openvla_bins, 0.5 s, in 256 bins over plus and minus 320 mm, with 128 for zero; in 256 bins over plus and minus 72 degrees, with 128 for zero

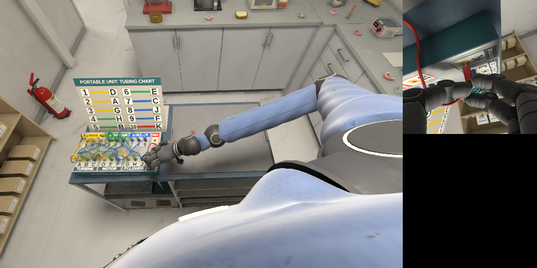R -243 100 885, -80 22 56, -33 62 -71, 0, tips 0 -9 160, 15 11 162, -15 5 159. Base. Head -25 58. Camera 905, 0 -52 -85

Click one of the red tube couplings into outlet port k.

129 129 131 128 128 128 1 128 128 128 128 128 128 128 128 128 128 128 128 128 128
